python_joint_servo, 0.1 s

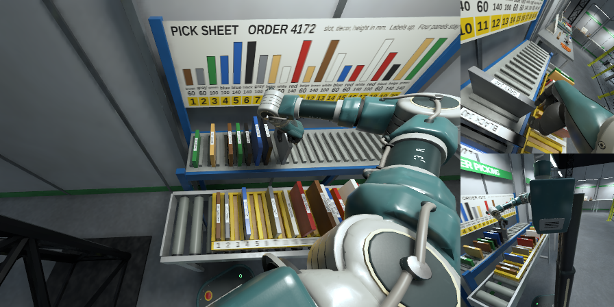R joints 86 73 -103 105 -119 104 -30, 437 -446 1072, 9 -4 -99, -41 -91 0, 14, tips 15 26 124, 15 67 126, 6 43 74, -10 40 66, -21 39 60. Torso joints 864. Base. Head -26 52. Camera 120 -39 1578, 55 -27 -79, -44 -90 0
arm.servo_j([1.508, 1.275, -1.793, 1.841, -2.086, 1.809, -0.530])
arm.gripper.move(0.014)
arm.move_thumb(0.015, 0.026, 0.124)
arm.move_index(0.015, 0.067, 0.126)
arm.move_middle(0.006, 0.043, 0.074)
arm.move_ring(-0.010, 0.040, 0.066)
arm.move_little(-0.021, 0.039, 0.060)
torso.move(0.864)
base.move(0.000, 0.000, 0.000)
head.move(-0.455, 0.909)

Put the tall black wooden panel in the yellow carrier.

arm.servo_j([1.496, 1.133, -1.769, 1.665, -2.069, 1.796, -0.567])
arm.move_middle(0.006, 0.043, 0.075)
head.move(-0.452, 0.907)
